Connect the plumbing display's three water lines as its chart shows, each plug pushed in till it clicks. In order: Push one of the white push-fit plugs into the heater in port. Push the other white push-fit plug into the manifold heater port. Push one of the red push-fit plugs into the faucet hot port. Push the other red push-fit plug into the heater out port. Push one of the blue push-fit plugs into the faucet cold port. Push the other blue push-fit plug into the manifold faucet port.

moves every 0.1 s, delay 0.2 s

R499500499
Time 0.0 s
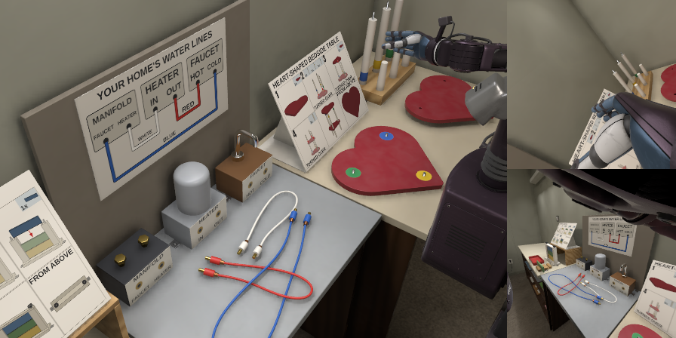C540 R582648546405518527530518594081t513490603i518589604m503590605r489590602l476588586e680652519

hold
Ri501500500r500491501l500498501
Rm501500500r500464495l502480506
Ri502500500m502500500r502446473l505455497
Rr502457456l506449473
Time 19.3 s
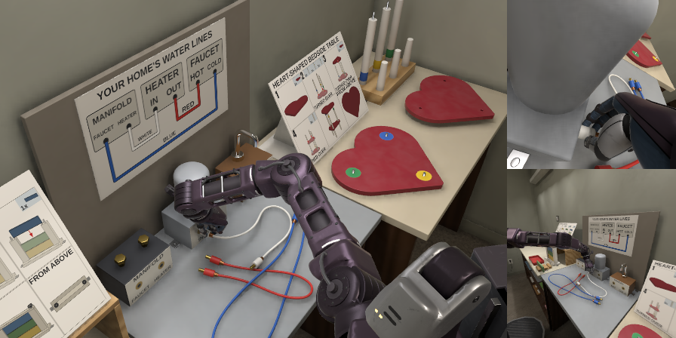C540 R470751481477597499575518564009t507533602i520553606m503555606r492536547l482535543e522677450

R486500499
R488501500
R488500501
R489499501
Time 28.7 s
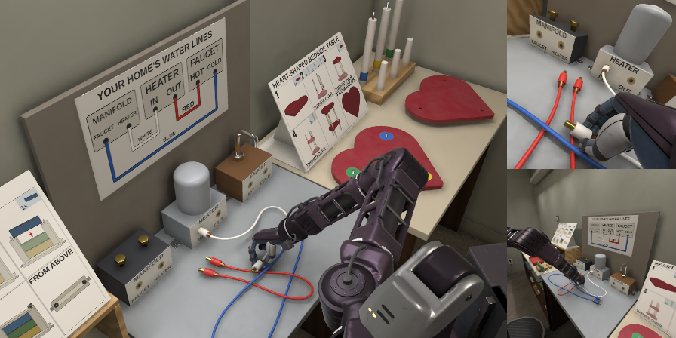C540 R505760464482595474418500558011t512527604i519551606m505550605r492533550l482533546e573669445

R499491498
R497484494500502499500r500501499l500501499
R494477487499505497500
R489476480497509495500
R485479475495514493500r499501499l500501499
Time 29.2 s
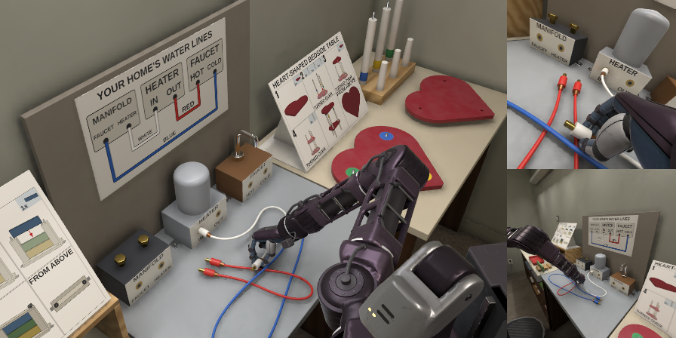C540 R505757463482595474419501559011t512527604i519551606m505550605r492534549l482534544e573664445

R482485472494517492500
R482490471494518492500
R482494471494517492500
R483496473493517493500t503523491r500501499
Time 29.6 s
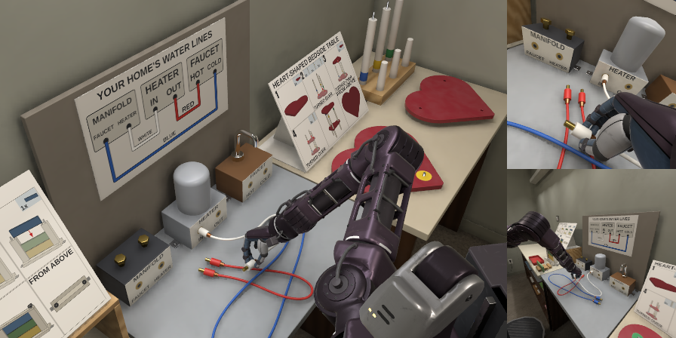C540 R500749454486595471433512573011t512527604i519551606m505550605r491535548l482535543e564654446

R484498475492517493500
R484498477492518493500
R485499479492517493500
R485499481491517494500
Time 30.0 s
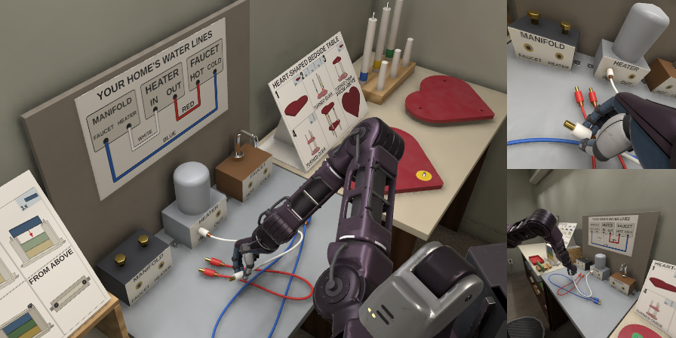C540 R493748443488593466453525585011t511527604i519551606m505550605r491536547l482535543e556653448

R486500483490517495500
R486500485490518496500
R486500488490518496500
R486499490490517497500
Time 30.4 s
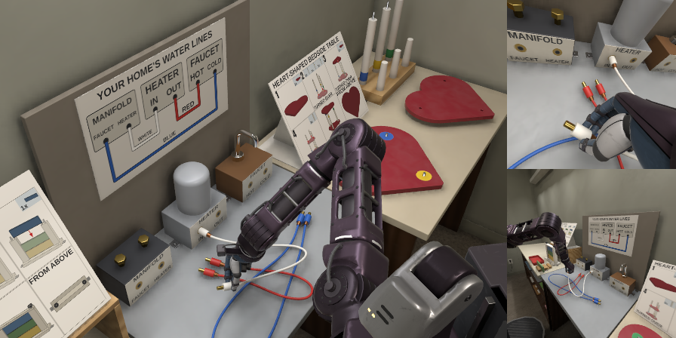C540 R488747436486589457477539589011t511527604i519551606m505550605r491536547l482535543e549657450

R487499492490517497500
R487499494490517498500
R487500497489517499500
R487500499489517500500
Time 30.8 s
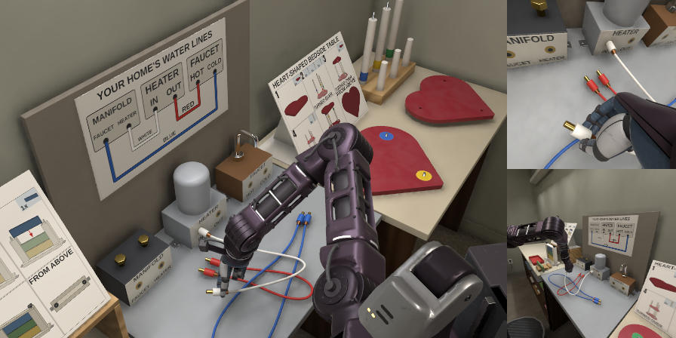C540 R483747432479584450500551586011t511527604i519551606m505550605r491536547l482535543e545660451

R487499501489518500500
R487499503490518501500
R486499506490518502500
R486500508490517503500
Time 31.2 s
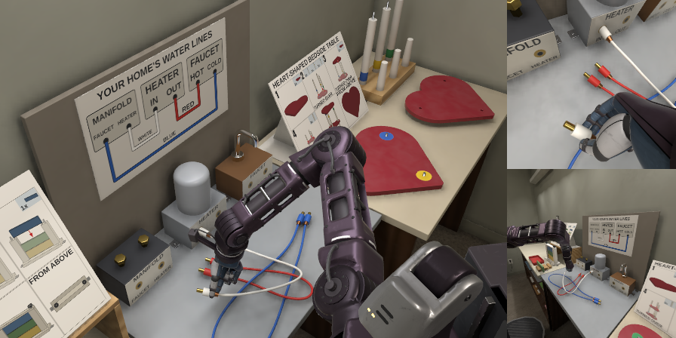C540 R477747432467576444520563575011t511527604i519551606m505550605r491536547l482535543e543662452

R485500510490517503500
R484501512490517504500
R483503513490517505500
R483506514491516505500
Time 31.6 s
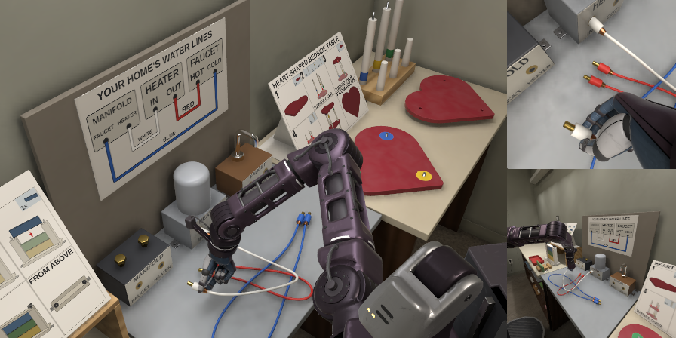C540 R471747435451567444533574559011t511527604i519551606m505550605r491536547l482535543e541664452

R482508514494513504500
R483510514496509503500
R486510511498505502500
R490509508
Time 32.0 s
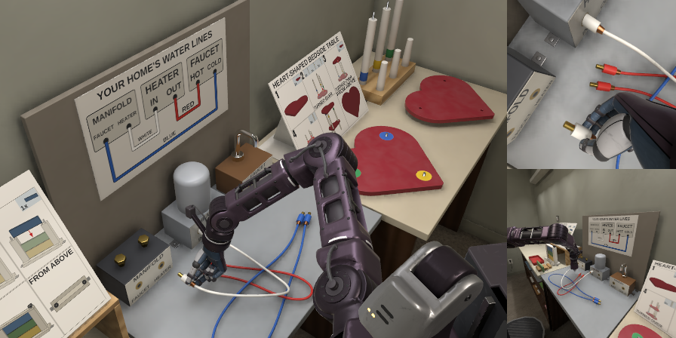C540 R464749441437558448539581543011t511527604i519551606m505550605r491536547l482535543e538667452

R494506504
hold
hold
hold
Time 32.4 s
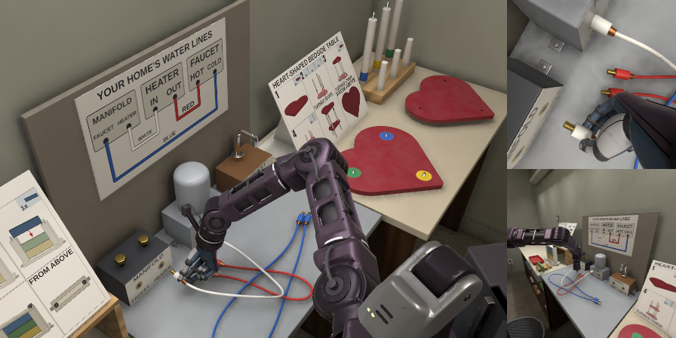C540 R460752444435556449539583541011t511527604i519551606m505550605r491536547l482535543e535670452

R496500502500502499500
R491501506500504498500
R487501508500505498500t505523491i499487495r500501500
R486501507500505498500
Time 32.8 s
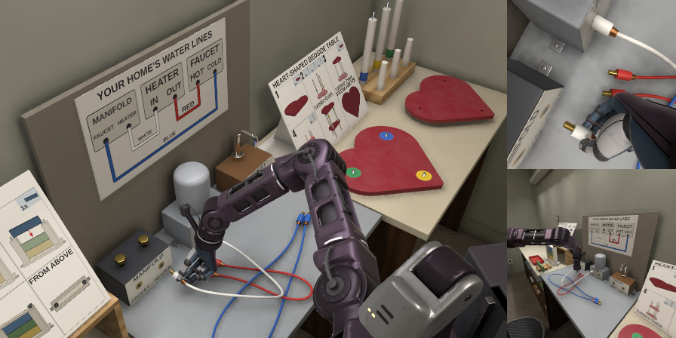C540 R458752446434557451541582540011t511527604i519551606m505550605r491536547l482535543e534670452

R489500506
R491500505
R493499505
R494499503
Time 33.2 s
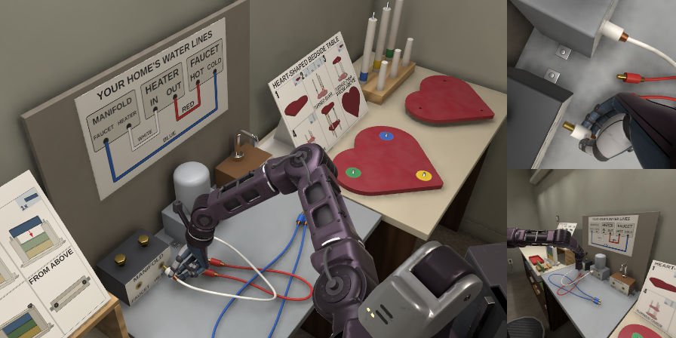C540 R454753449433558453544581538011t512527604i521550606m505550605r492536547l482535543e530673452

R496499502
R496499502500501500500
hold
hold
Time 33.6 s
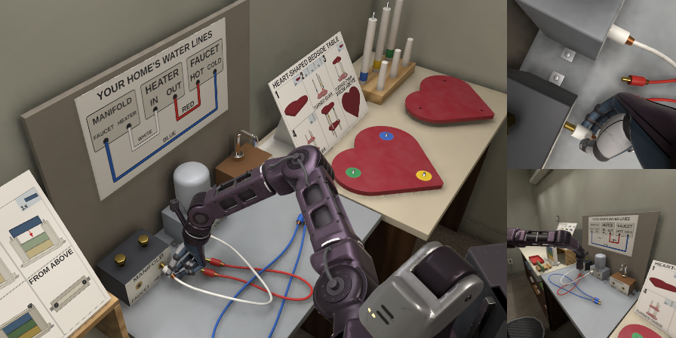C540 R453753450434558453544581538011t510528604i521550606m505551605r492536547l482535543e529674452

Rt508522491m499489495
hold
hold
R501499498
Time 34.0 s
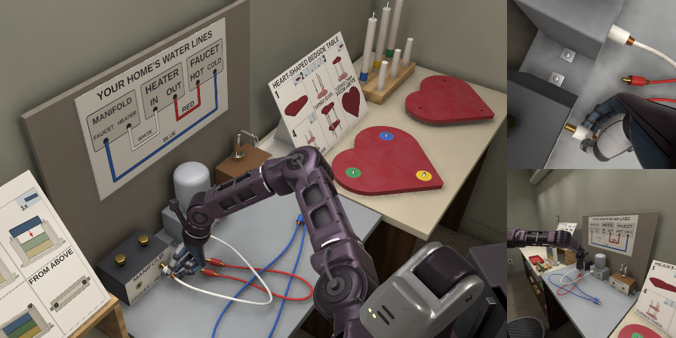C540 R452753450433558453545581538011t510528604i521550606m504551605r492536547l482535543e528674452

R505499495
R508499493
R511499491
R509499492
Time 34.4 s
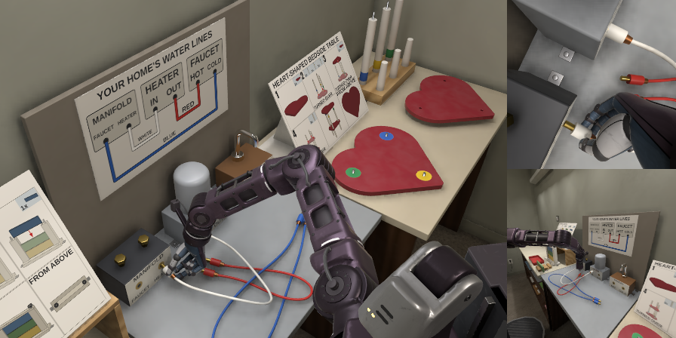C540 R454753448433558454544581538011t512527604i521551606m504550605r492536547l482535543e530673452

R507499494
hold
hold
hold
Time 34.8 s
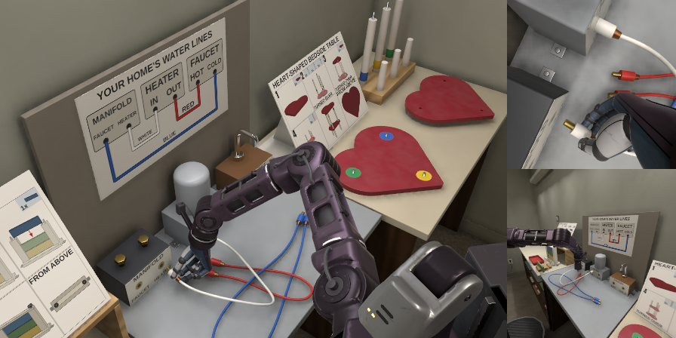C540 R457753447433558454544581538011t513527604i521551606m504550605r492536547l482535543e532671452

R494502501500497497500i496486494m500491496
R490503503501495495500
R488503504
R491501504
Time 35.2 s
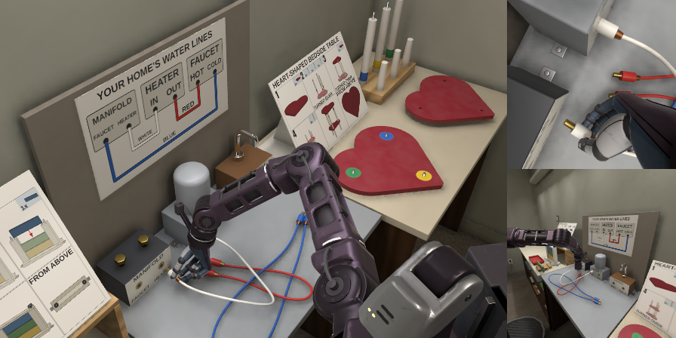C540 R455754447436560452546580540011t513527604i520552606m504549605r492536547l482535543e529673452

R493499504
R495499503
R495499502t503523490m500492496
R495499503
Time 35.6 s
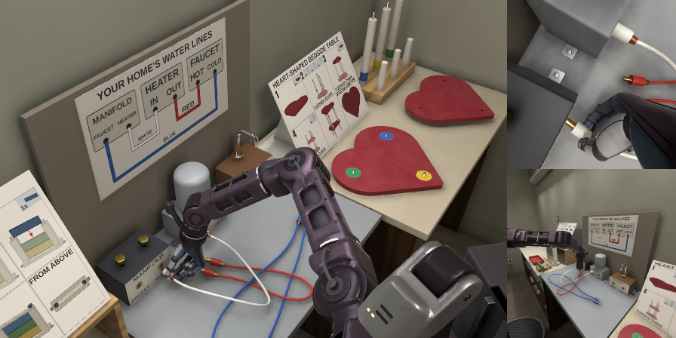C540 R452754449438561451546579540011t513527604i519552606m504549604r492536547l482535543e527675451

hold
hold
hold
R499499499
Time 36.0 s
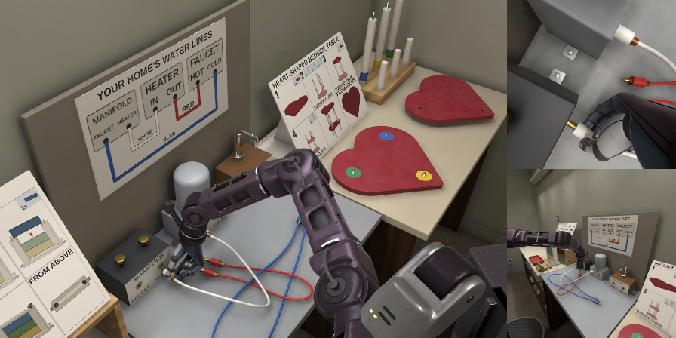C540 R452754449438562451547579540011t511528604i519552606m504551605r492536547l482535543e526675451

R503499496
R507499493
R510499491t504521491i498484494
R509499492
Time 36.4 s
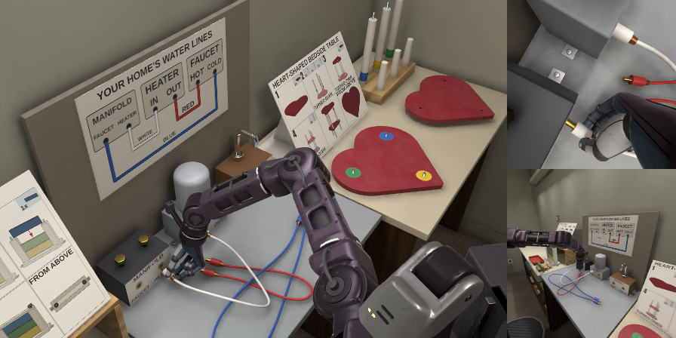C540 R453754448438561451546579540011t512528604i519552606m504550605r492536547l482535543e528674451

R506499494
R503500497
hold
hold
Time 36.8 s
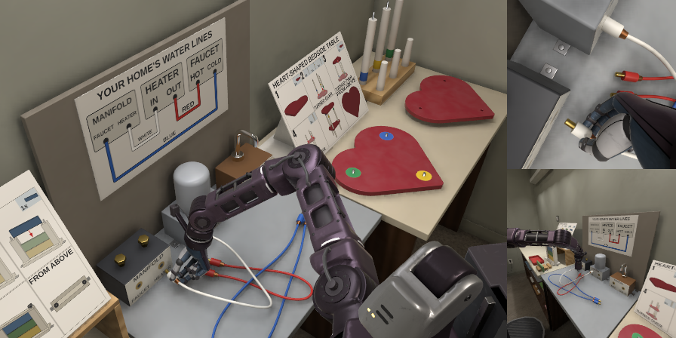C540 R456754446438561452546579540011t512528604i520552606m504550605r492536547l482535543e529673452

Rt503522491
hold
R498499501500498500500
R495498504502495499500
R492498506502495499500
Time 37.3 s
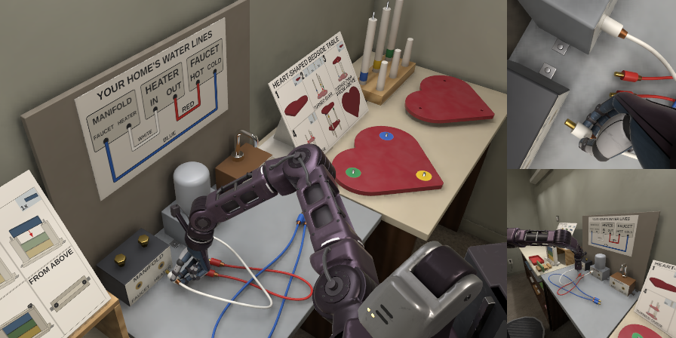C540 R456754446438561451546579541011t512528604i520552606m504550605r492536547l482535543e529673452

R491498506502497500500
R493499505
R494499504
R495500503
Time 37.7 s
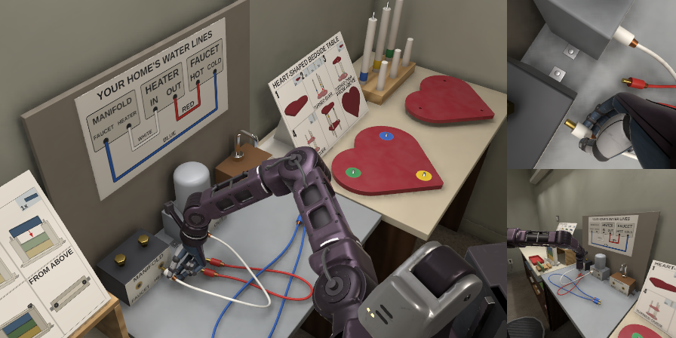C540 R453754449441563449544578545011t512528604i520552606m504550605r492536547l482535543e527674451

R495499502
R495499502
hold
hold
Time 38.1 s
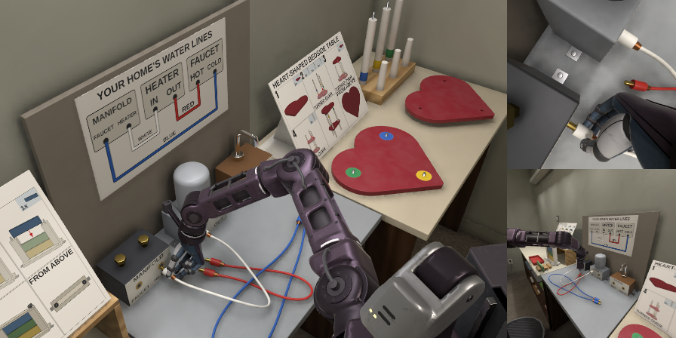C540 R452754449441563449545578545011t510528604i519552606m504551605r492536547l482535543e526675451

hold
R499499498
R503499496
R507499493
R510499491
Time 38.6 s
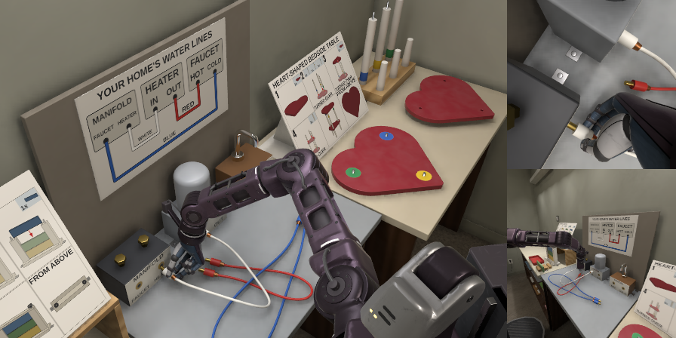C540 R452754449441563449544578545011t511528604i519552606m504551605r492536547l482535543e527675451

R509499492
R506499495
R503500497
hold
